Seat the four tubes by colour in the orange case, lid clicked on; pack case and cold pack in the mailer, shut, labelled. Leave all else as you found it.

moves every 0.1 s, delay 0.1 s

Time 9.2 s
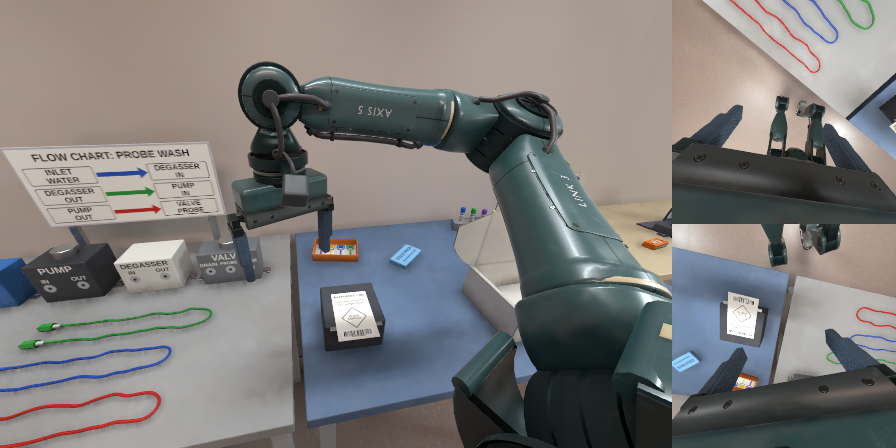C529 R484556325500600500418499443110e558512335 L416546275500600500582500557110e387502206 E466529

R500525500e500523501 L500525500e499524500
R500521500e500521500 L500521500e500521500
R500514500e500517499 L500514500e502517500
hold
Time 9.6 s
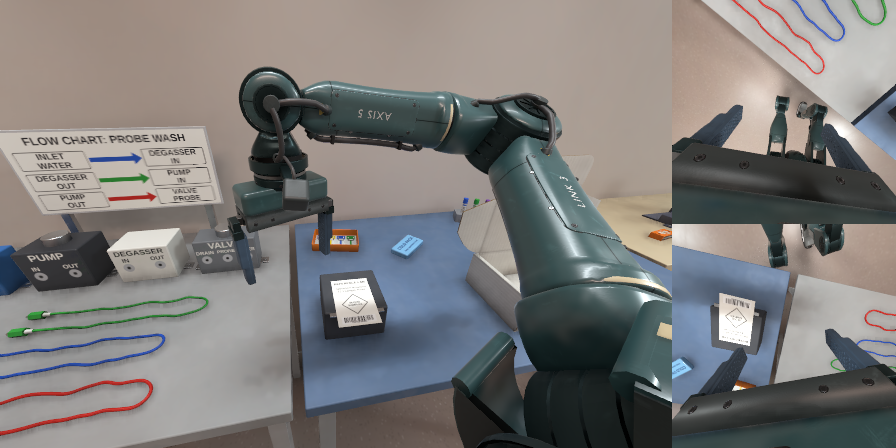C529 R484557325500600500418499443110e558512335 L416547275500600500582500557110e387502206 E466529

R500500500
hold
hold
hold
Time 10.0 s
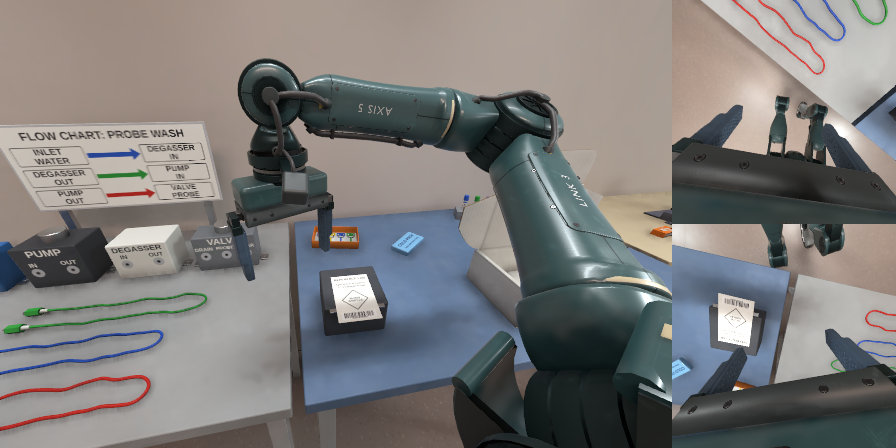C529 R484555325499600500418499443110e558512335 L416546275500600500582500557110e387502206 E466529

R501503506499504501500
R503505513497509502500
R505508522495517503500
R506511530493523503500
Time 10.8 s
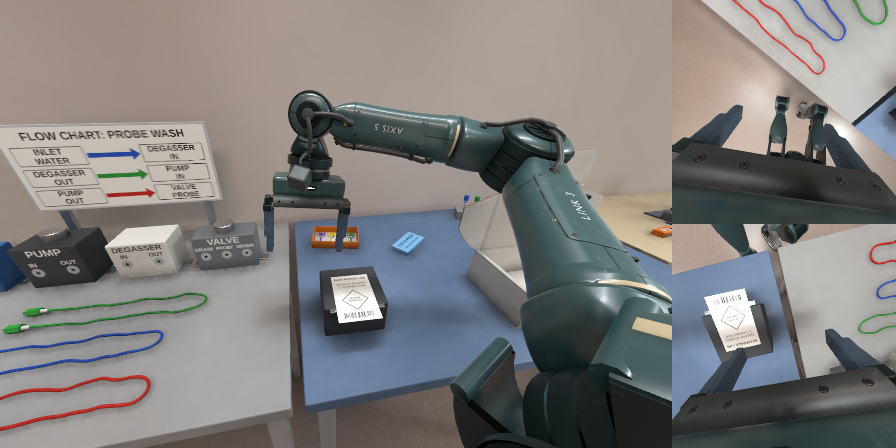C529 R488562344488598486401486491110e566520336 L416546275500600500582500557110e387502206 E466529

R507515544491532505500
R507515545491532505500
R507515546490532506500
R507515545490532506500
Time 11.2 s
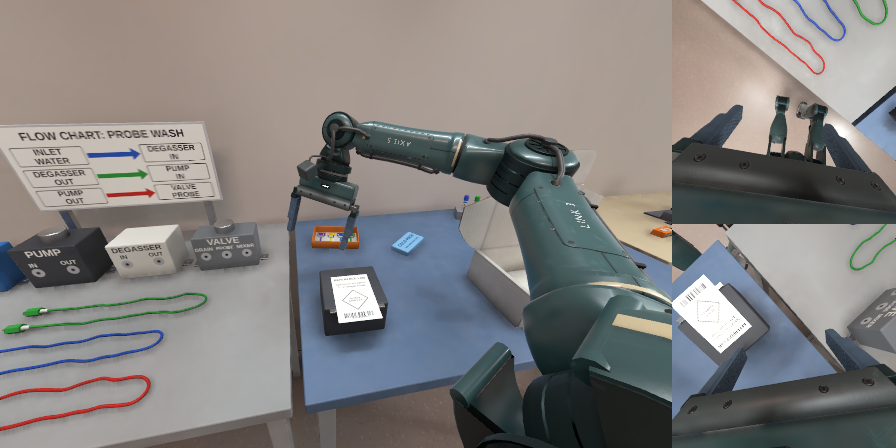C529 R491569363473594482410482539110e571526336 L416546275500600500582500557110e387502206 E466529

R507515546490532505500
R507515547491532505500
R507515547491532505500
R508515547490533505500
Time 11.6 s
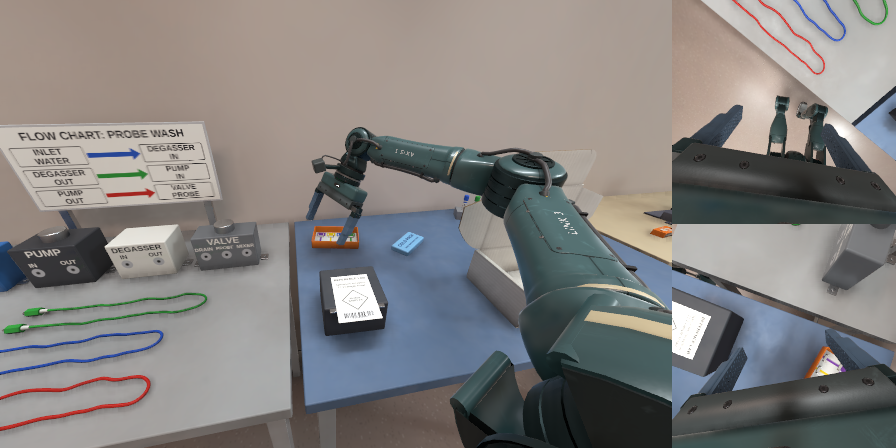C529 R495575383457589485439484578110e571531337 L416546275500600500582500557110e387502206 E466529

R508516547490532505500e488506504
R507518547491531505500e484507505
R507521544492529505500e483512506
R506524536493525504500e484516506
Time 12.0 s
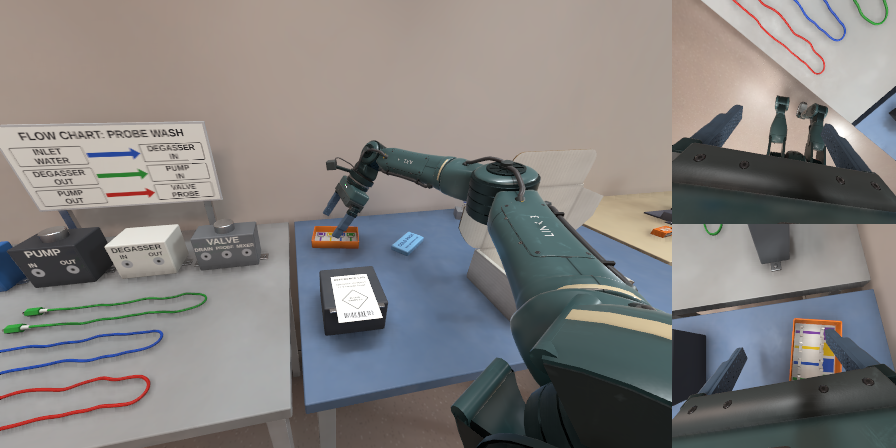C529 R498582403446584495482494598110e565534340 L416546275500600500582500557110e387502206 E466529

R504524524495516502500
R502521513498508501500
R500512505500503501500
L500500500
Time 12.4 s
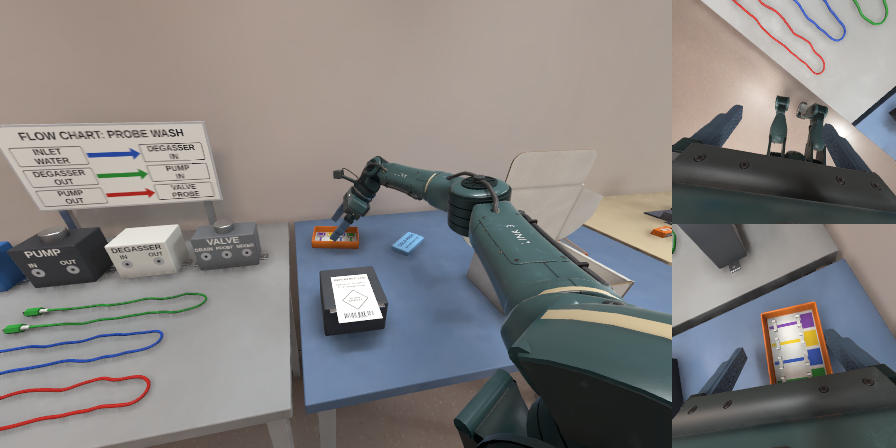C529 R500591412443582501502500600110e559541341 L416546275500600500582500557110e387502206 E466529

hold
hold
hold
R501503504
R501508508500501500500
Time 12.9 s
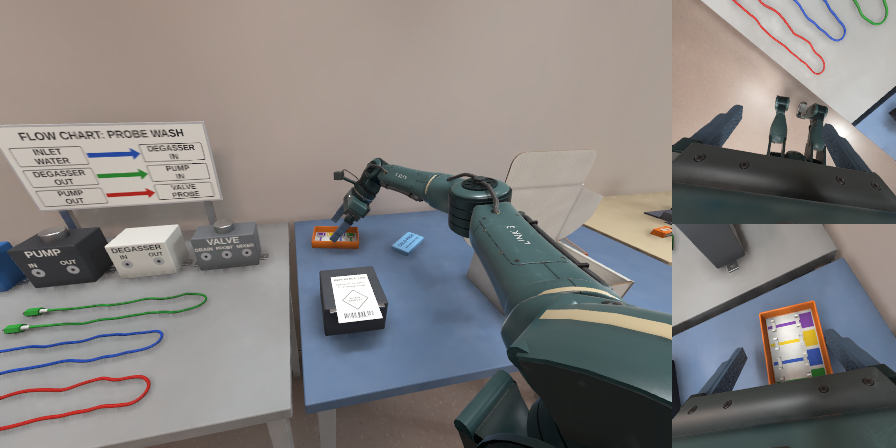C529 R500592412442582501503500600110e559542342 L416546275500600500582500557110e387502206 E466529

R500514508
R500518506
R500516503
R500513501
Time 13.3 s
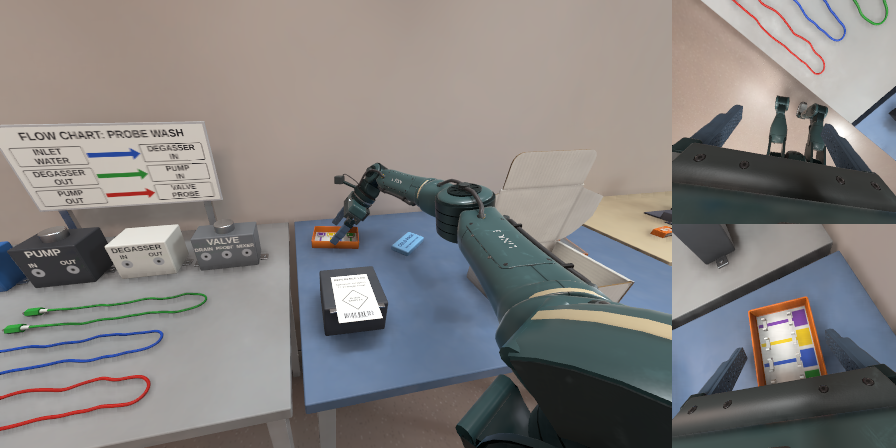C529 R500597415442582502503500600110e554545342 L416546275500600500582500557110e387502206 E466529

R500507500
hold
hold
hold
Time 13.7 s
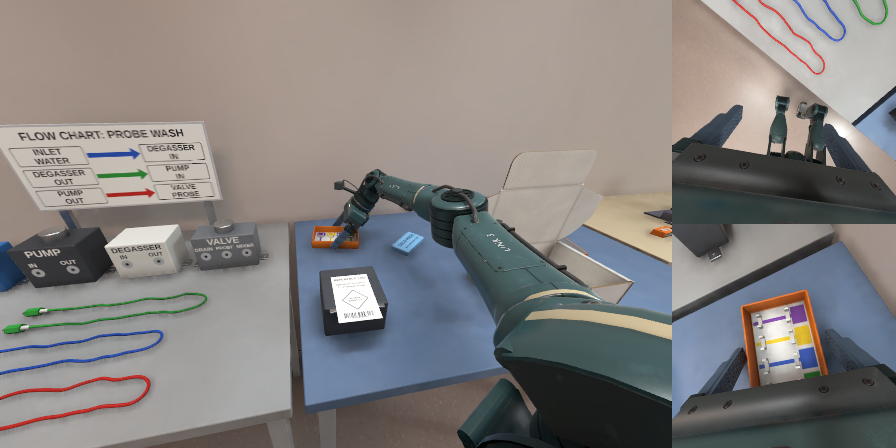C529 R500600415442582502503500600110e553547342 L416546275500600500582500557110e387502206 E466529

R500500500500500500480
hold
hold
hold
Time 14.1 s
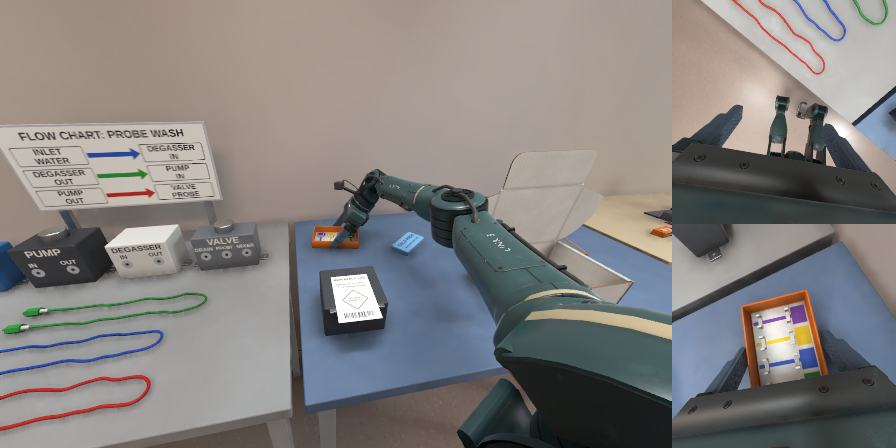C529 R500600415442582502503500600094e553547342 L416546275500600500582500557110e387502206 E466529

R500499500
R500492500
R501482499500500500497
R502469496500502500500
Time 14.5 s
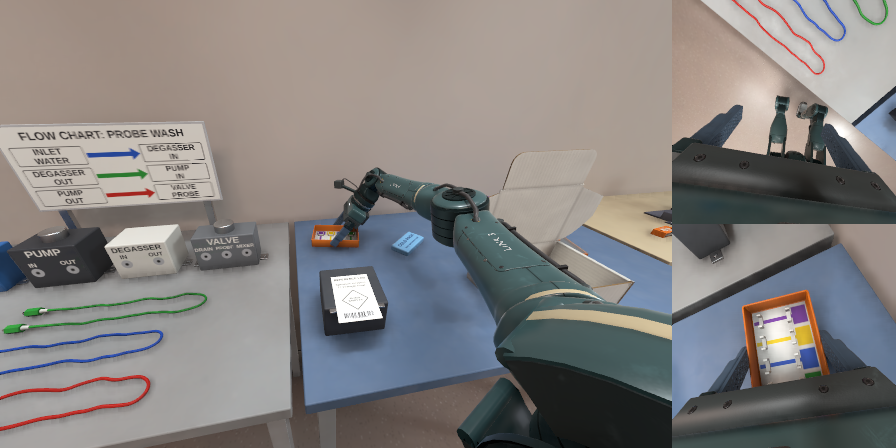C529 R500598415442582502503500600093e553546342 L416546275500600500582500557110e387502206 E466529

R503459492500504499500
R504451487500506500500
R506448482500507500500
R507448481500508500500
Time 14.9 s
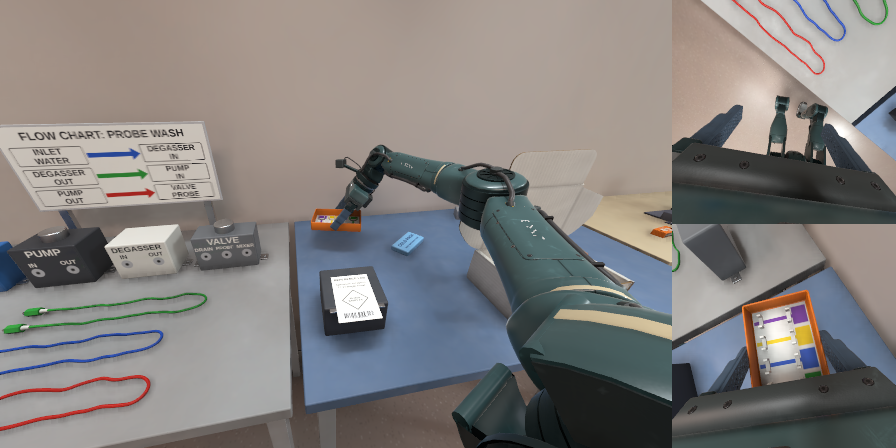C529 R501581411443582506510500599093e563537340 L416546275500600500582500557110e387502206 E466529

R506448481500508500500e527476486
R506449480500508500500e522477487
R506448480500508500500
R507448480500508500500
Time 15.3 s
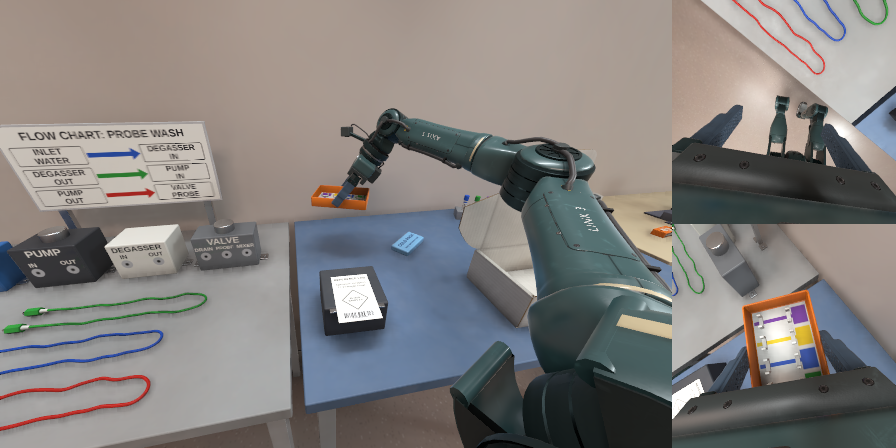C529 R504556402444582514523500597093e577525334 L416546275500600500582500557110e387502206 E466529

R506448480500508500500
R506452482500508500500
R505457484500507500500
R504469488499505500500
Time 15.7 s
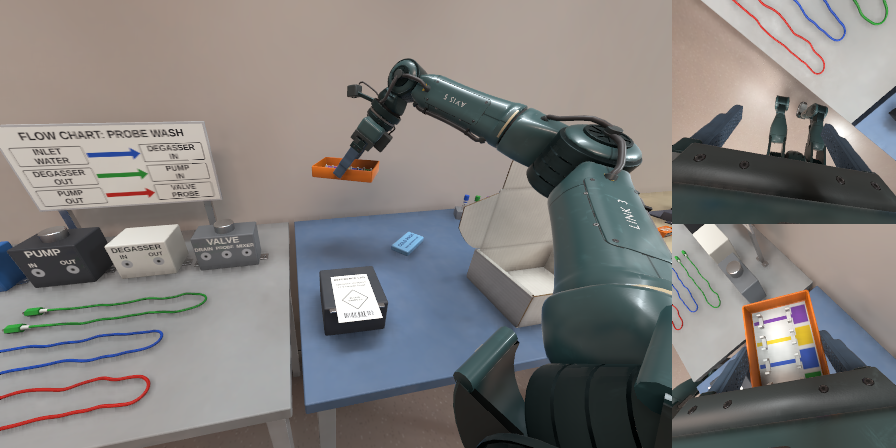C529 R507536394446582520534500594093e581520330 L416546275500600500582500557110e387502206 E466529

R502480492499503500500
R501490497
hold
R500500500
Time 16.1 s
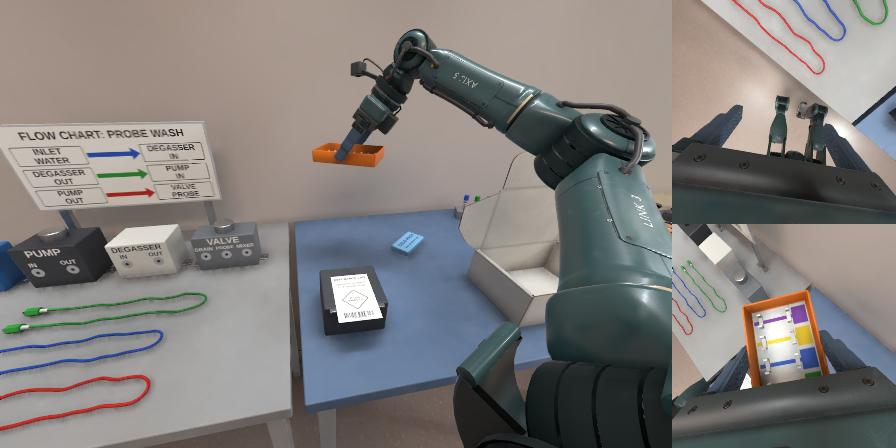C529 R508530392447582521537500593093e581518329 L416546275500600500582500557110e387502206 E466529

hold
hold
B500499499
B499496499
B498493499
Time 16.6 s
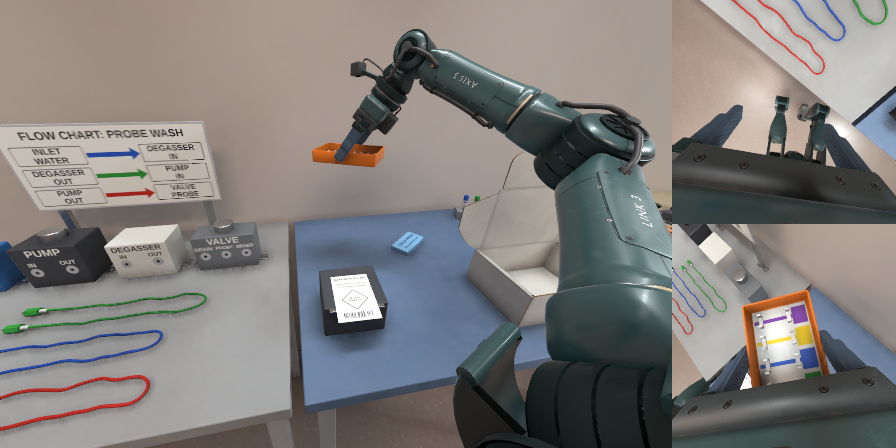C529 R508531392447582521537500593093e581518329 L416546275500600500582500557110e387502206 E466529

B498491498
B497488497
B497486496
B496483496
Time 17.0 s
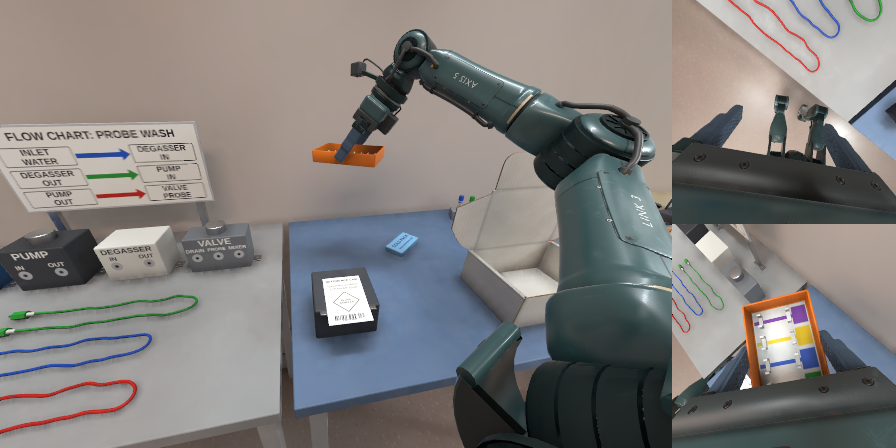C529 R508531392447582521537500593093e581518329 L416546275500600500582500557110e387502206 E466529

B495481495
B495478495
B495476494
B494474494
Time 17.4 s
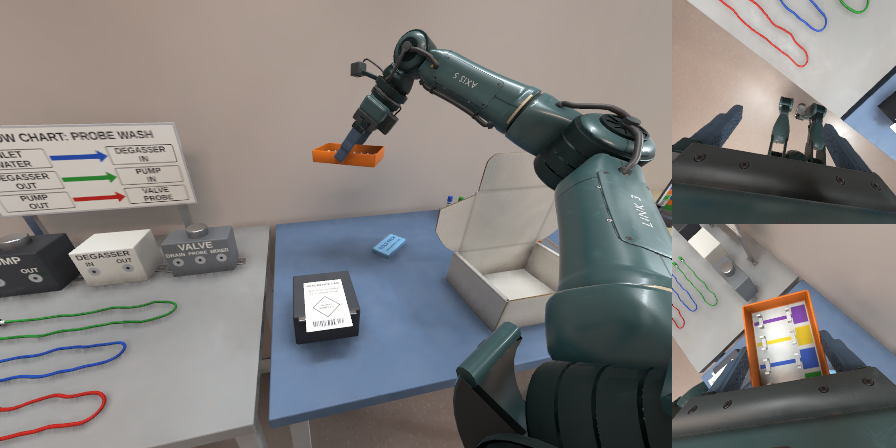C529 R508531392447582521537500593093e580518329 L416546275500600500582500557110e386502205 E466529

B493471493
B493469493
B492468492
B492467492
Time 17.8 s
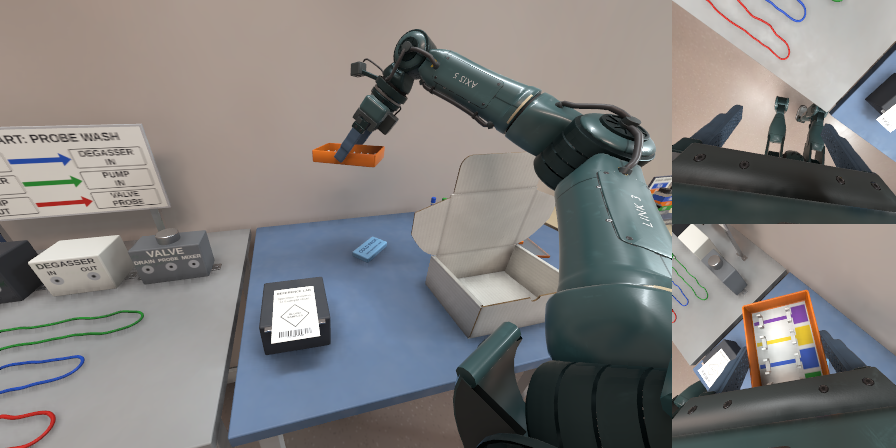C529 R508531392446582521537501593093e579518328 L416546275500600500582500557110e385502205 E466529

B492465492
B492463491
B491462491
B490462491
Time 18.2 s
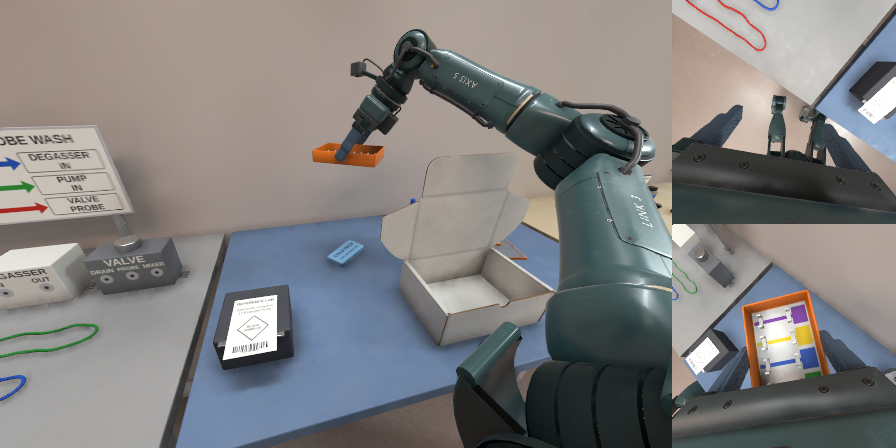C529 R508531392447582521537501593093e579518328 L416546275500600500582500557110e385502205 E466529

B490461491
B490459490
B491459490
B490458490
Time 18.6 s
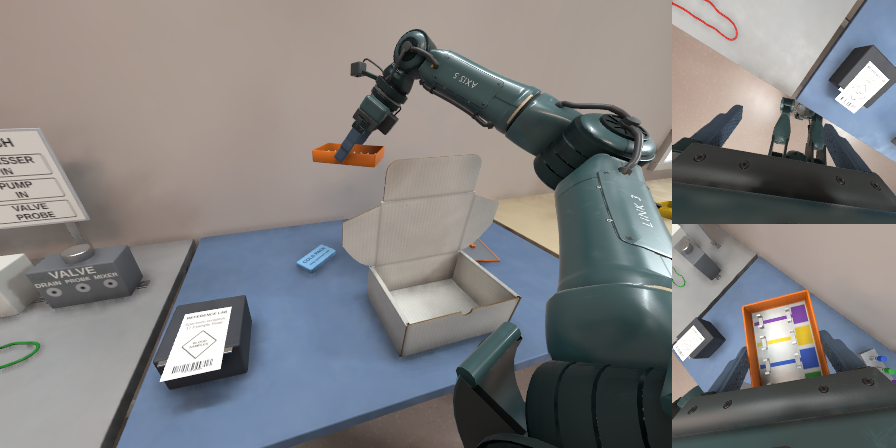C529 R508531392447582521537501593093e579518328 L416546275500600500582500557110e385502205 E466529

B490458490
B490459490
B490459490
B490460490
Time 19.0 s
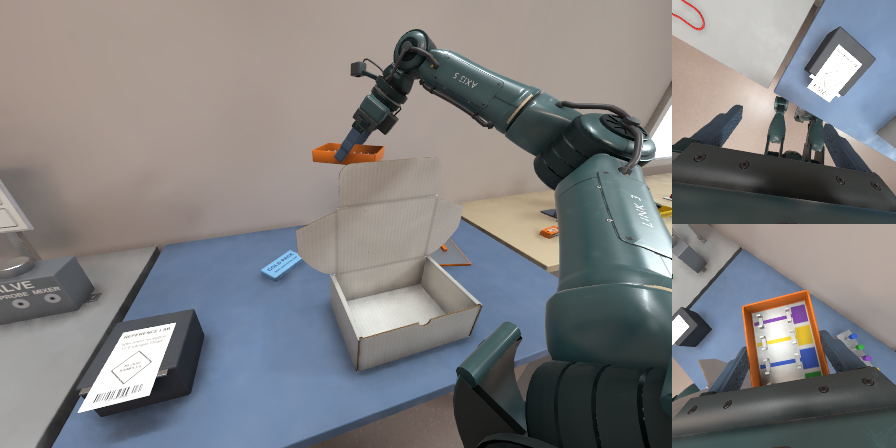C529 R508531392447582521537501593093e581518329 L416546275500600500582500557110e387502206 E466529

B491460490
B491460490
B491461491
B491462491
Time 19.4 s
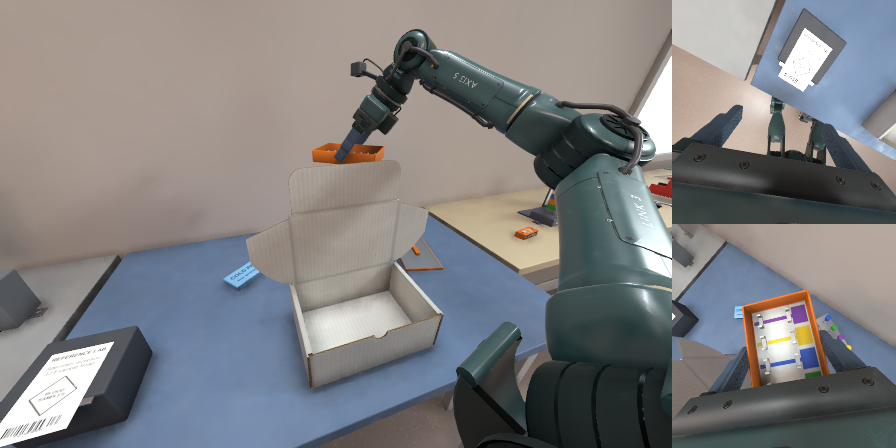C529 R508531392447582521537501593093e579518328 L416546275500600500582500557110e385502205 E466529

B491464491
B491465491
B492466492
B493468493
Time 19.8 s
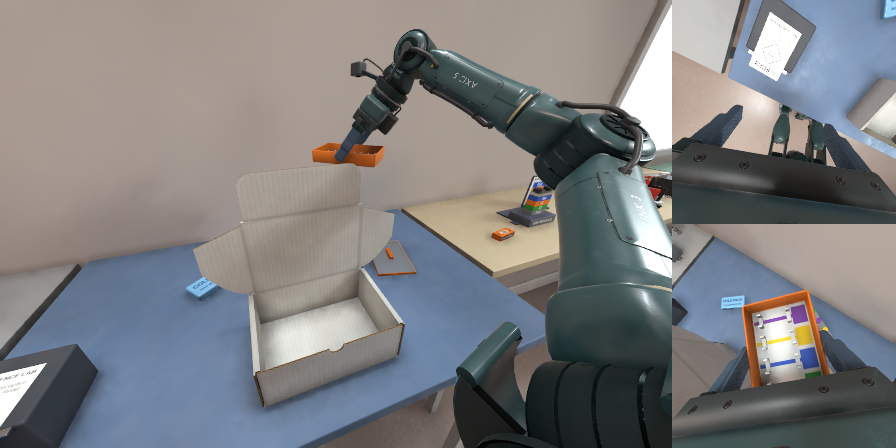C529 R508531392447582521537501593093e579518328 L416546275500600500582500557110e385502205 E466529

B493470493
B493472493
B494473493
B494476494
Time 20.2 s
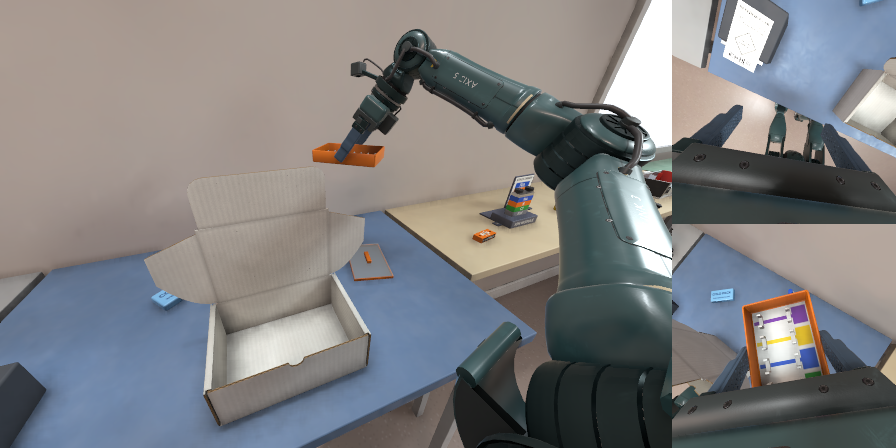C529 R508531392446582521537501593093e580518329 L416546275500600500582500557110e386502205 E466529

B495478495
B495480495
B496482496
B497485497
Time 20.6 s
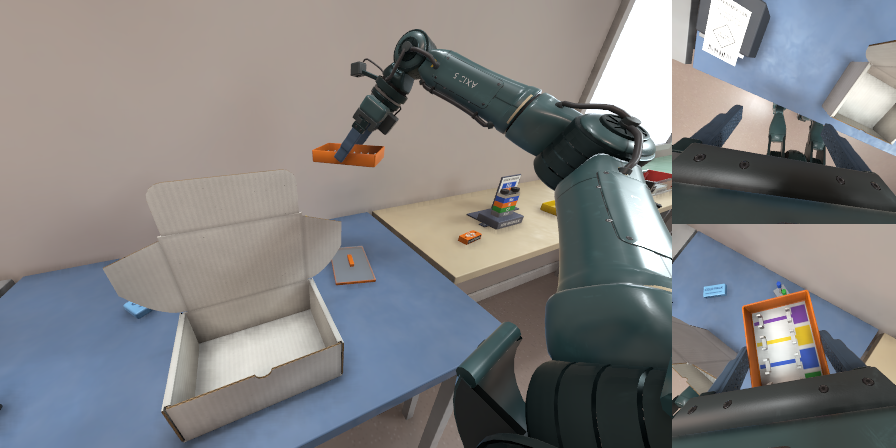C529 R508531392447582521537501593093e580518329 L416546275500600500582500557110e386502205 E466529

B498489497
B498491497
B498493498
B499495499
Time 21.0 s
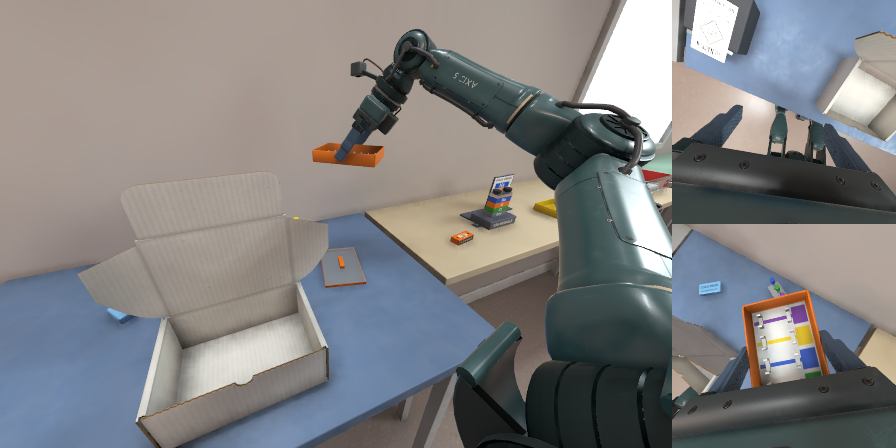C529 R508531392446582521537501593093e581518329 L416546275500600500582500557110e387502206 E466529

hold
hold
hold
hold
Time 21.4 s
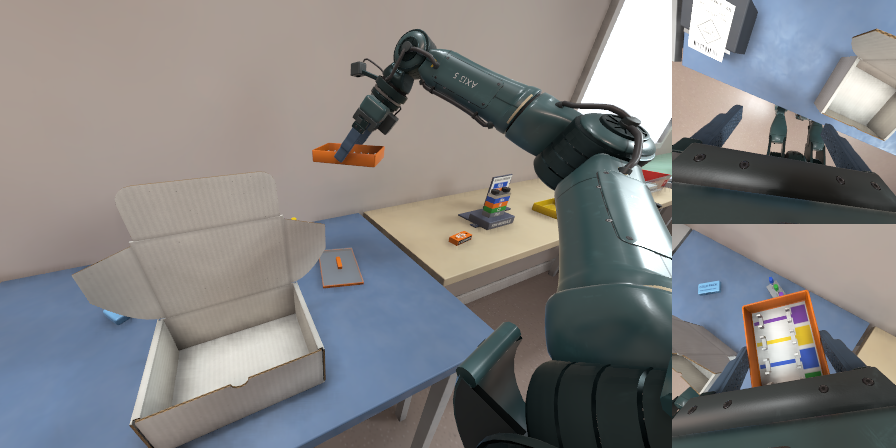C529 R508531392447582521537501593093e581518329 L416546275500600500582500557110e387502206 E466529

hold
B500500498
B500499487
B499497470
B498495454
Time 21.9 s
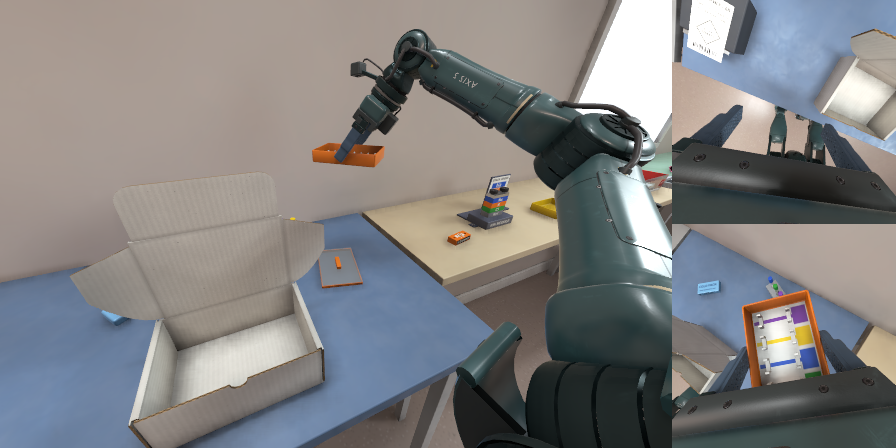C529 R508531392447582521537500593093e581518329 L416546275500600500582500557110e387502206 E466529

B498494447
B498495452
B499497465
hold
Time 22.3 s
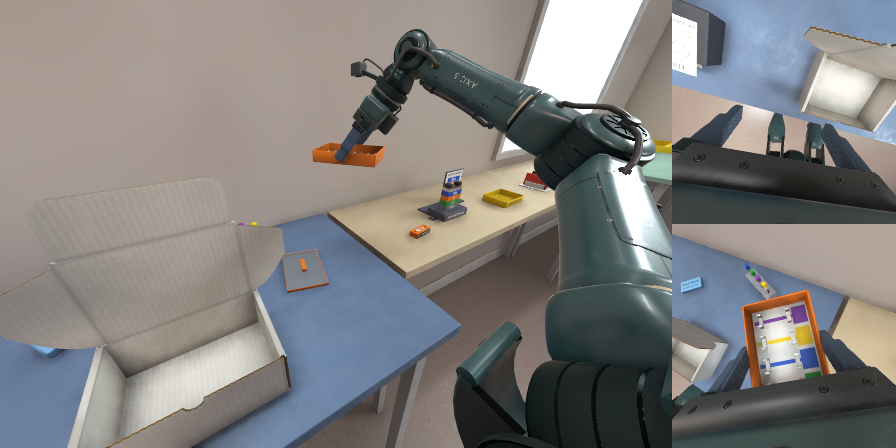C529 R508531392446582521537501593093e581518329 L416546275500600500582500557110e387502206 E466529

hold
hold
hold
hold
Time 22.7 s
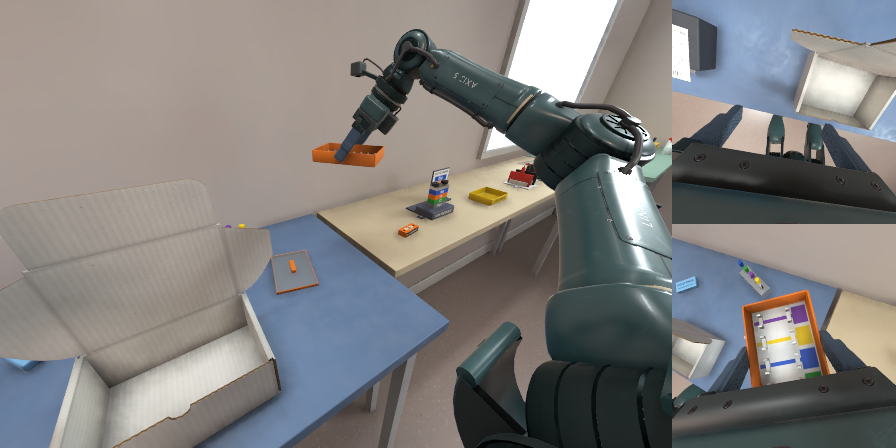C529 R508531392446582521537500593093e581518329 L416546275500600500582500557110e387502206 E466529

hold
hold
E504501
E522505
E552513
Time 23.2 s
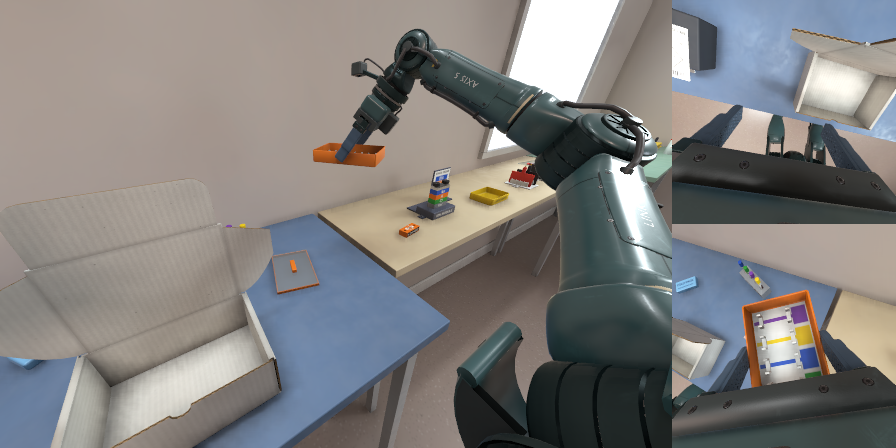C529 R509531392447582521537501593093e582518328 L417546276500600500582500557110e387502207 E466529

E585521
E606527
E609527
E590522
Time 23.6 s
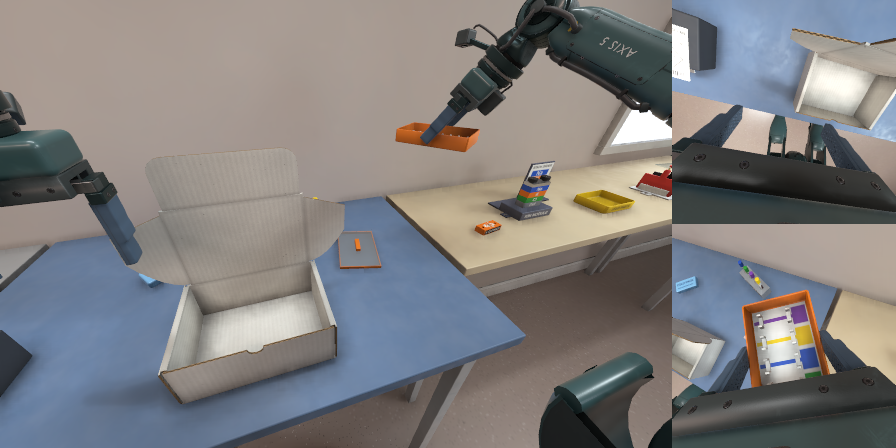C534 R562529381457582538566501575093e611516297 L437544302500600500597500526110e386500247 E485534

E557514
hold
hold
hold
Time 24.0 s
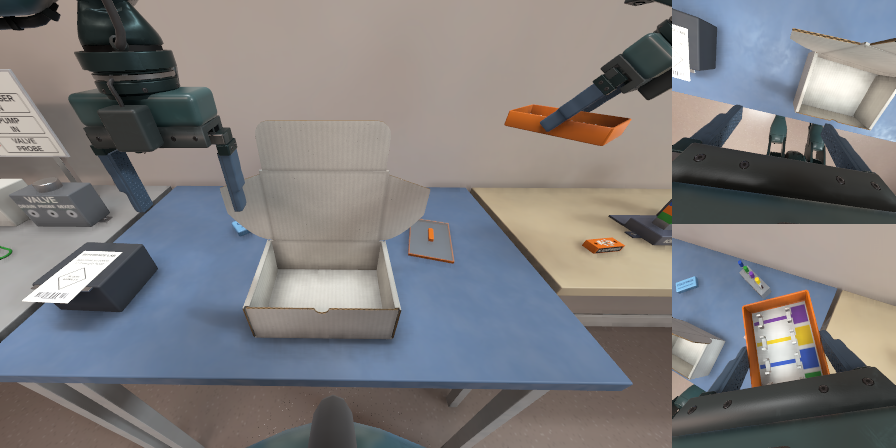C537 R599527361467582547583501556093e624515268 L457543316500600500600500501110e394499275 E500537

hold
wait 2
R498506495500499500500
R495514490
R492525483500498500500
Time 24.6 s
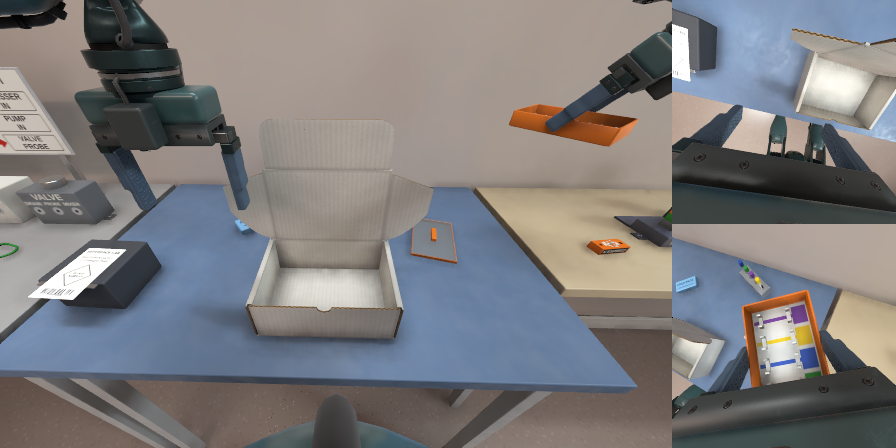C537 R599528360467582547583500556093e625515266 L458543316500600500600500501110e395499276 E500537

R490534477500497500500
R488541471500496500500
R487543469500496500500
R486545469500495500500
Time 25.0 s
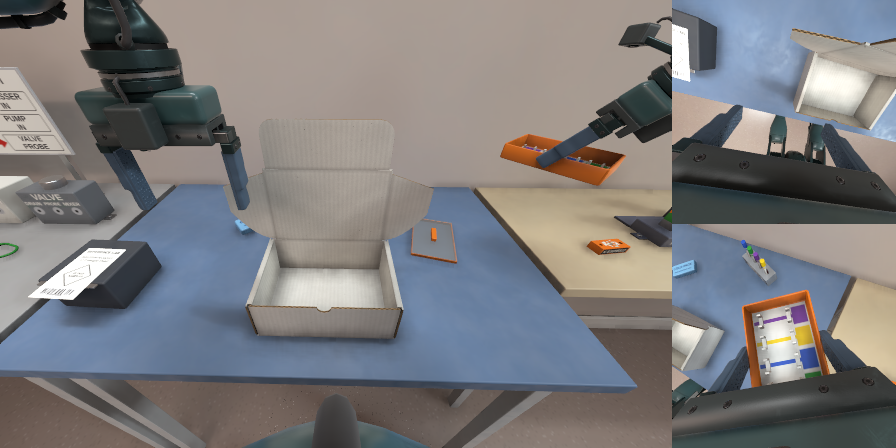C537 R594544350466582546580500560093e633527255 L458542316500600500600500501110e395499276 E500537

R486545469500495500500
R486545469500495500500
R486544468500496500500
R486544469500496501500
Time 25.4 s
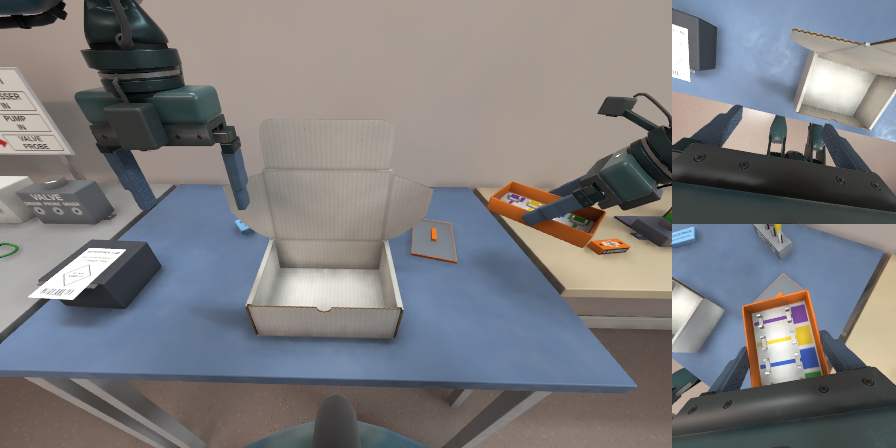C537 R589561338463582544576500564093e636535246 L458542317500600500600500501110e395499276 E500537

R486544469500495501500
R486545470499495500500
R488544473499496500500e499515477
R492540482e499511485
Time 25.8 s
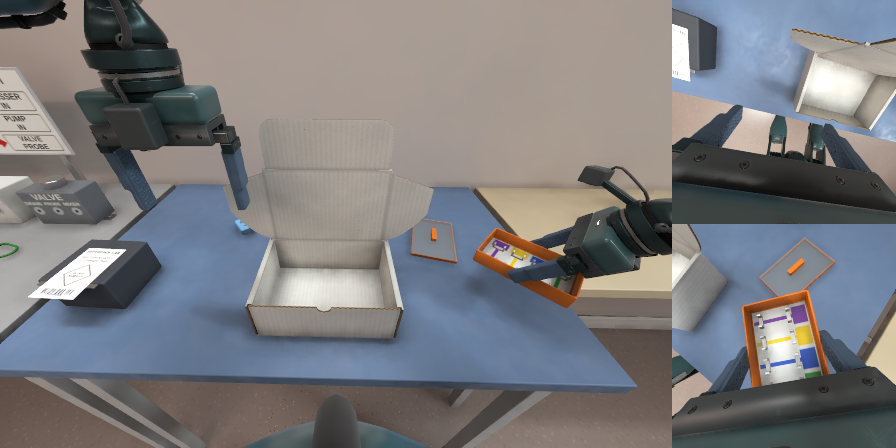C537 R583580325460582542572500569093e637543235 L458542317500600500600500501110e395499276 E500537

R496534491500499500500e499507492
R498526496
R499517499
R500509500
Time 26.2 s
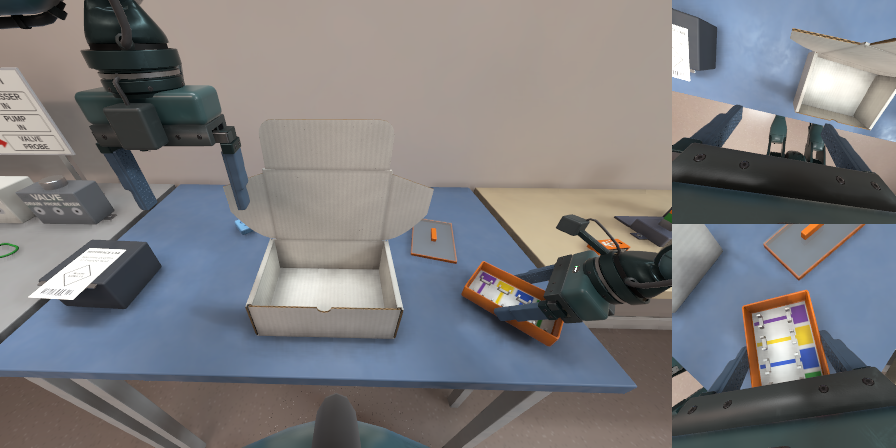C537 R581595320459582541571500571093e636547231 L458543316500600500600500501110e395499276 E500537

hold
hold
hold
R500500500500500500511
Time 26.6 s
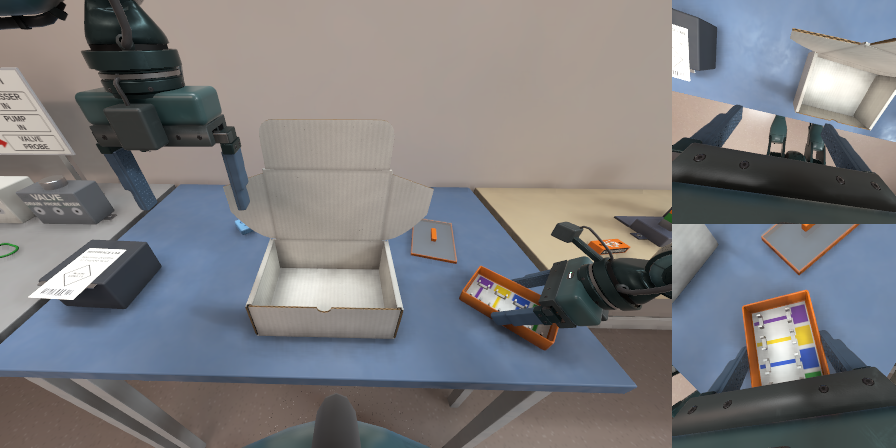C537 R581597320460582540571500571093e636546231 L458543316500600500600500501110e395499276 E500537

hold
hold
hold
R500495500
R500486500
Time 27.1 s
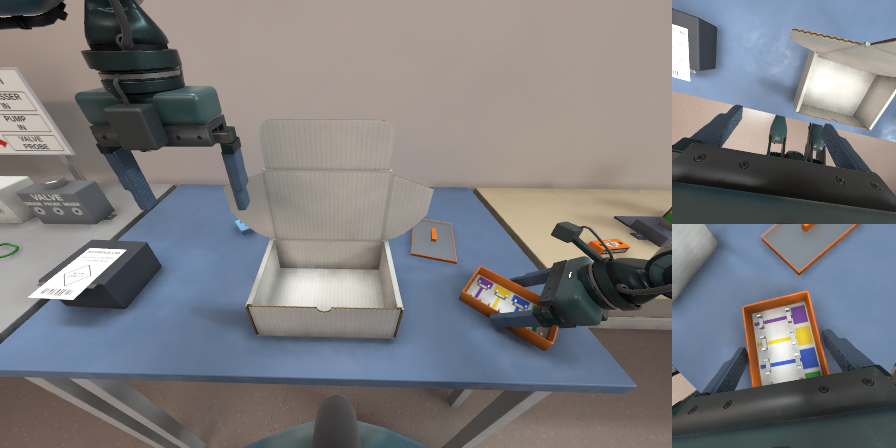C537 R581597320460582540571500571104e637546231 L458543316500600500600500501110e395499276 E500537

R497478507500501500493
R492474518500502501500
R486480532500504501482
R480490545500505502500
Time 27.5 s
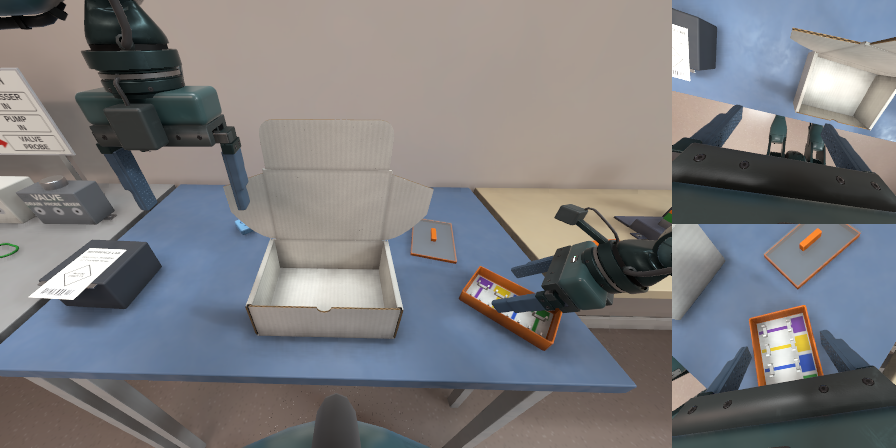C537 R579589324460582541572500570097e637544235 L458543317500600500600500501110e395499276 E500537

R475499553501506504479
R473502555504506506500e485476555
R471502555507506509480
R470500555512505513500
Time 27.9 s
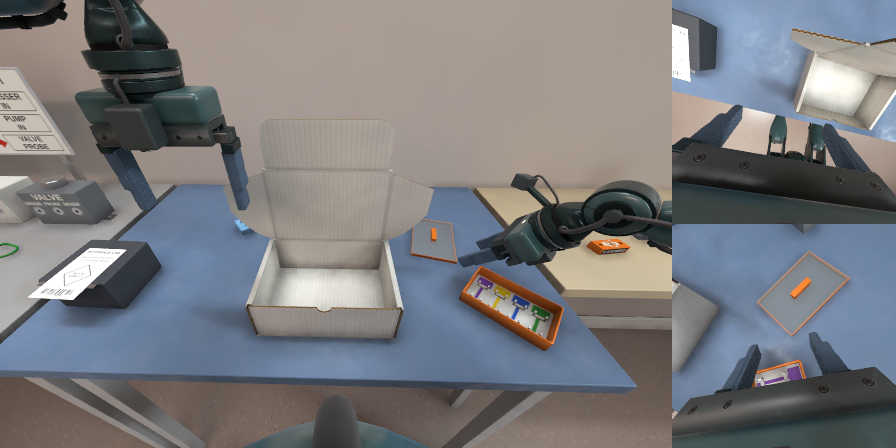C537 R570587344459579546577503564067e633533257 L458543316500600500600500501110e395499276 E500537

R468499555515504517479
R469498556518502519500
R474496557518501516480
R484495559516499509500
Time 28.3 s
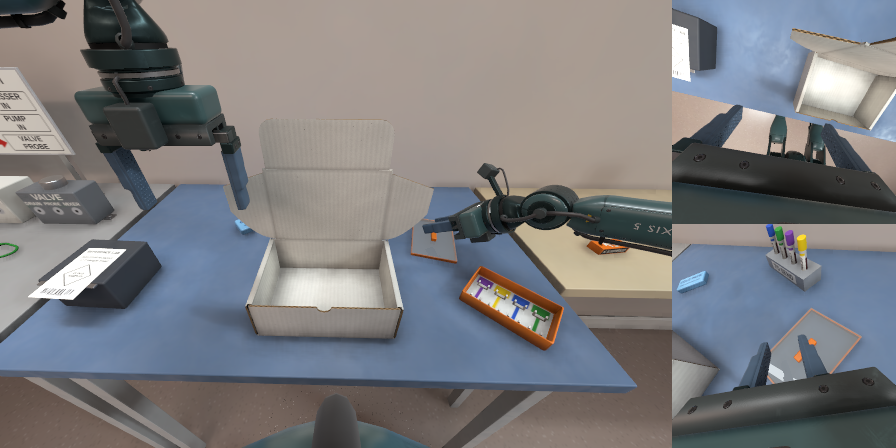C537 R556586368447558561579508561037e626534274 L458542316500600500600500501110e395499276 E500537

R489496558513497504500
R492501554510497500500
R492504543506498498500
R491505529503499498500
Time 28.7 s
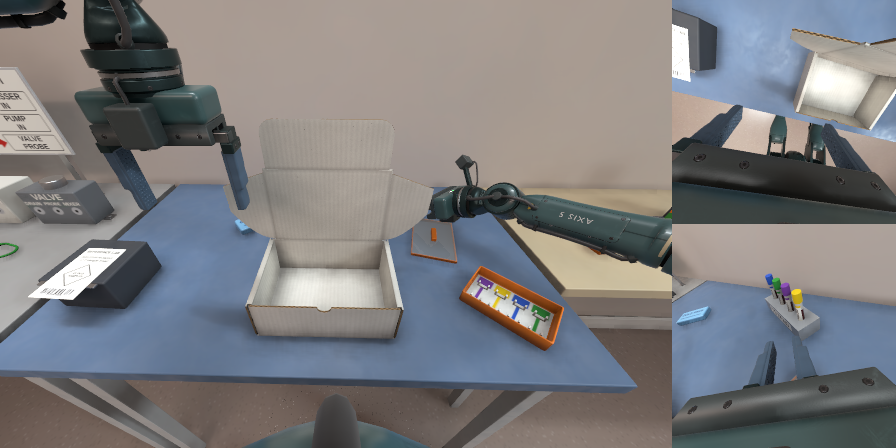C537 R550585391440542568576503565024e616549287 L458542316500600500600500501110e395499276 E500537

R493505516
R497503506501500500500
hold
R501500500
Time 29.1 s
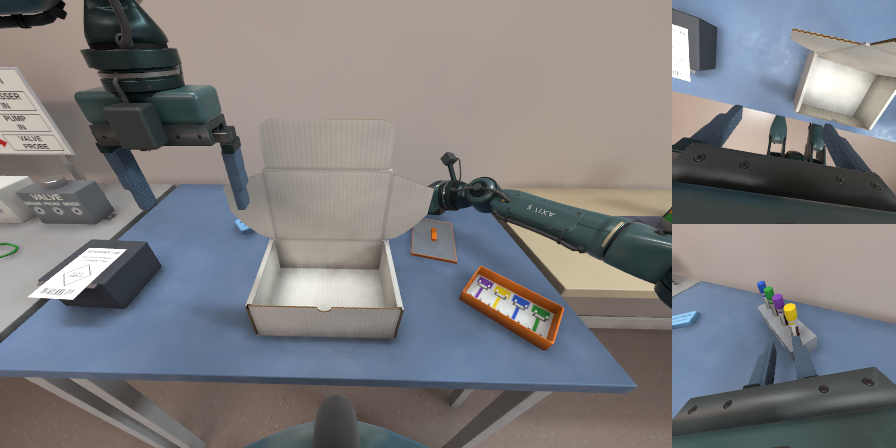C537 R547587399440541569575500566024e609553293 L458542316500600500600500501110e395499276 E500537

hold
hold
hold
R503499508500499500500
R504498515500498500500
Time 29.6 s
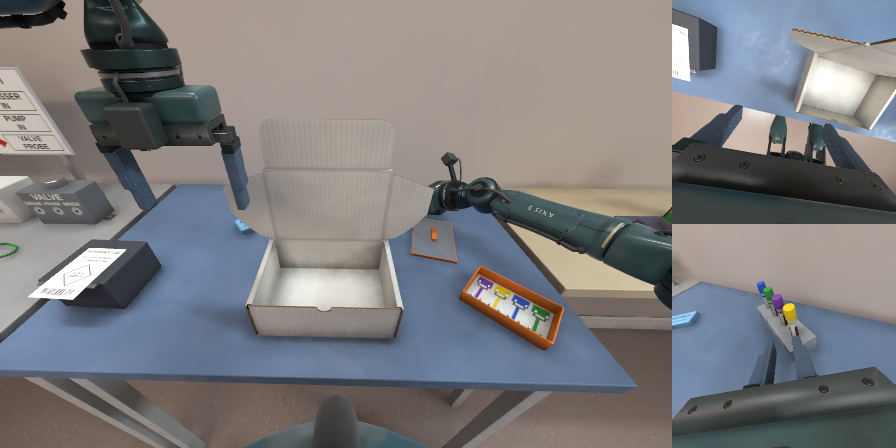C537 R547587400440541569575500566024e608554294 L458542317500600500600500501110e395499276 E500537

R499502519
R493505519
R490507515
R491507512
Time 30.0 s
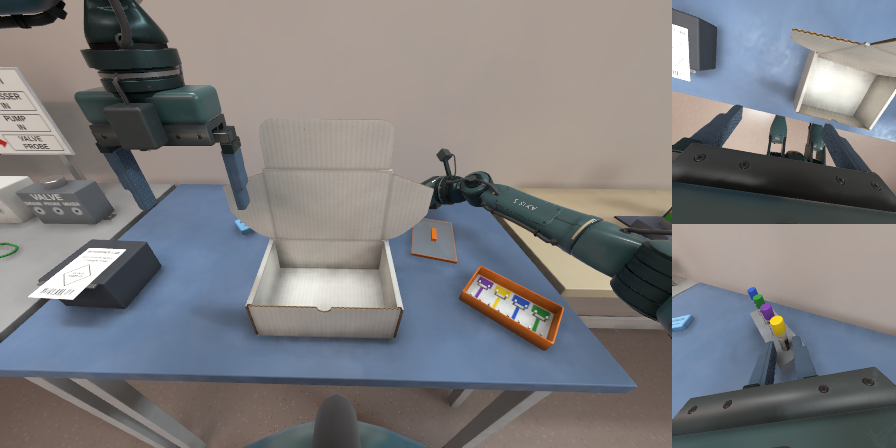C537 R545588408439541567574500567024e600557299 L458542316500600500600500501110e395499276 E500537

R495504506
R498501502
hold
hold
R500500500500500500487
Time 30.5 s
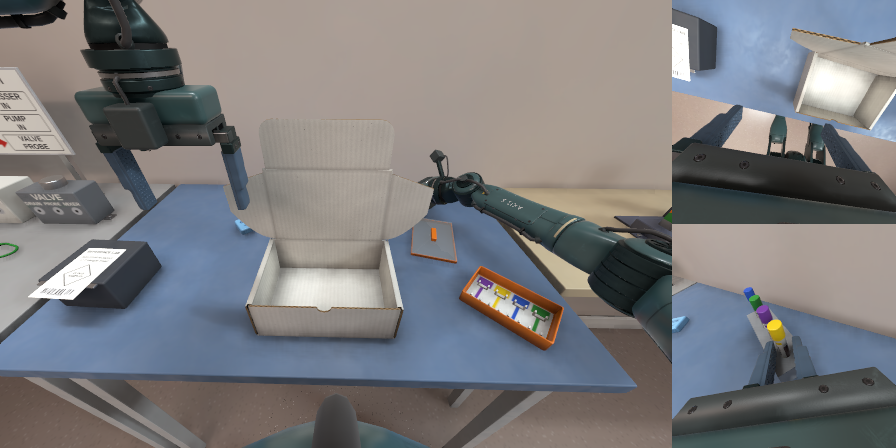C537 R544589409439541568574500567024e597558300 L458542317500600500600500501110e395499276 E500537

hold
hold
hold
R500495500500500500497
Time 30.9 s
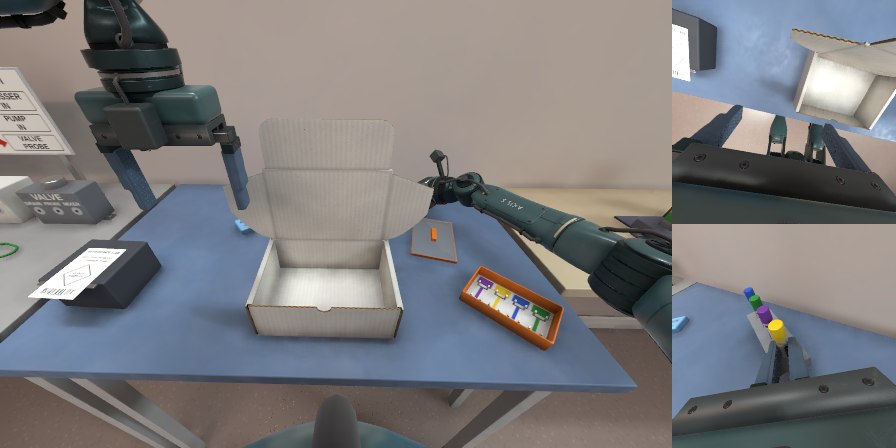C537 R544589409439541568574500567013e597558300 L458542316500600500600500501110e395499276 E500537

R500485500
R502474497498501500500
R505467490494504500500
R509472479488508500500
